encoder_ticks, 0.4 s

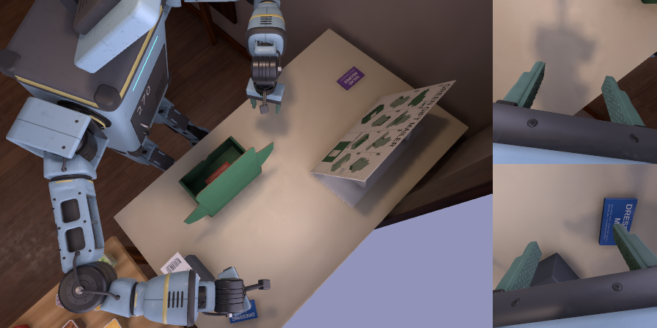R joints 91 65 -86 82 84 -78 -24, 497 -481 106, 0 -1 -100, 67 -75 0, 90. L joints 96 31 -87 109 79 -89 -13, 428 102 152, 0 -2 -100, -100 0 0, 72. Torso joints 470. Base. Camera 576 -378 1049, -17 28 -95, 96 28 -9
3087,2784,1067,2977,3005,1160,1771,90,3135,2402,1058,3288,2946,1032,1904,72,470,0,0,2048

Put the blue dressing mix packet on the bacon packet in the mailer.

3064,2778,1050,2802,3047,1211,1746,90,3135,2402,1057,3288,2946,1033,1904,72,470,0,0,2048
